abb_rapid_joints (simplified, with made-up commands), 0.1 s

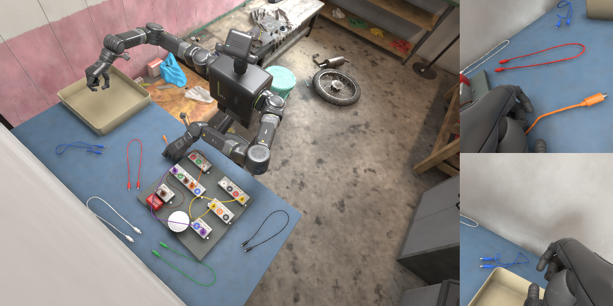R joints 80 87 -51 104 87 -50 20, 535 -433 188, 37 21 -90, 92 0 38, 11, tips 18 29 106, 17 65 108, 6 43 74, -10 40 66, -22 39 60. L joints 105 24 -101 115 54 -64 92, 469 -40 5, -5 -20 -98, -97 25 0, 28, tips 16 -17 106, 16 -76 107, 6 -43 74, -10 -41 66, -22 -39 60. Torso joints 186. Base. Camera 897 472 1103, -48 -23 -85, -62 78 13
T_ROB_R: MoveAbsJ [79.8,87.4,-50.5,103.9,87.4,-49.6,20.0], v10, fine, tool0;
T_ROB_R: g_MoveTo 10.6;
T_ROB_R: Set_thumb [17.6,28.7,106.4];
T_ROB_R: Set_index [17.4,65.2,107.9];
T_ROB_R: Set_middle [6.1,43.3,74.0];
T_ROB_R: Set_ring [-10.0,39.8,65.8];
T_ROB_R: Set_little [-21.6,38.7,59.5];
T_ROB_L: MoveAbsJ [105.4,24.1,-101.5,115.1,54.0,-63.6,92.3], v10, fine, tool0;
T_ROB_L: g_MoveTo 27.5;
T_ROB_L: Set_thumb [15.7,-17.3,106.4];
T_ROB_L: Set_index [16.3,-76.4,107.3];
T_ROB_L: Set_middle [5.7,-43.2,74.2];
T_ROB_L: Set_ring [-10.3,-40.5,66.4];
T_ROB_L: Set_little [-21.6,-39.2,60.0];
Set_torso [186.1];
Set_base [0.0,0.0,0.0];

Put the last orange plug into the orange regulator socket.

T_ROB_R: Set_thumb [17.6,28.9,106.5];
T_ROB_R: Set_index [17.4,65.3,107.7];
T_ROB_R: Set_middle [5.8,44.0,73.5];
T_ROB_R: Set_ring [-10.0,39.7,65.7];
T_ROB_R: Set_little [-21.2,39.2,59.2];
T_ROB_L: MoveAbsJ [105.6,23.9,-101.2,114.4,54.7,-63.4,91.7], v30, fine, tool0;
T_ROB_L: g_MoveTo 27.9;
T_ROB_L: Set_thumb [15.2,-16.6,106.2];
T_ROB_L: Set_index [15.9,-76.5,107.0];
T_ROB_L: Set_middle [5.7,-43.3,74.3];
T_ROB_L: Set_ring [-10.3,-40.6,66.6];
T_ROB_L: Set_little [-21.4,-39.2,60.0];
Set_base [-0.1,-0.1,0.0];
